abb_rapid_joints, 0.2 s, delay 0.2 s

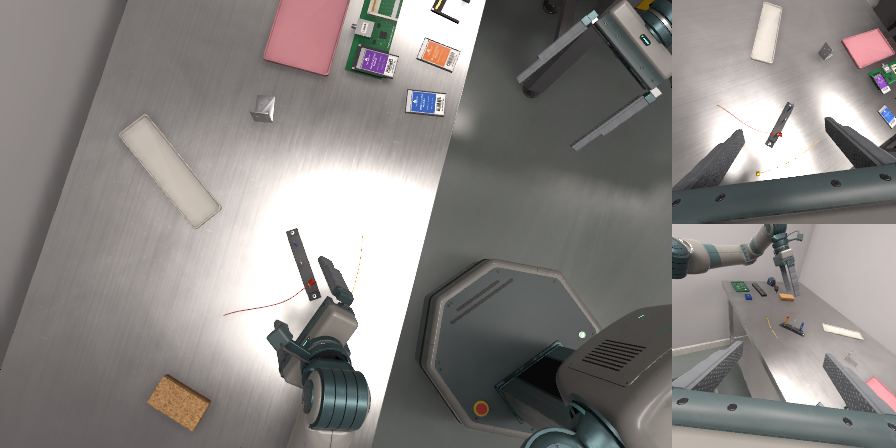R joints 65 31 -21 111 -70 89 -22, 527 -77 303, -4 89 -46, 99 9 10, 128. L joints 67 77 -31 129 -91 97 72, 510 418 210, 51 -9 -85, 33 -90 30, 128. Torso joints 603. Camera 493 364 1098, 10 -7 -99, -57 -82 0
T_ROB_R: MoveAbsJ [65.4,31.5,-20.9,111.0,-69.9,88.9,-21.9], vmax, fine, tool0;
T_ROB_R: g_MoveTo 128.0;
T_ROB_L: MoveAbsJ [66.6,77.0,-30.8,128.7,-91.4,96.8,71.6], vmax, fine, tool0;
T_ROB_L: g_MoveTo 128.0;
Set_torso [602.7];

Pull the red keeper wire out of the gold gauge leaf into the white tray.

T_ROB_R: MoveAbsJ [65.2,31.5,-20.9,111.1,-70.0,88.9,-22.0], vmax, fine, tool0;
T_ROB_L: MoveAbsJ [72.2,76.7,-38.1,128.0,-90.8,97.8,74.8], vmax, fine, tool0;
Set_torso [603.7];
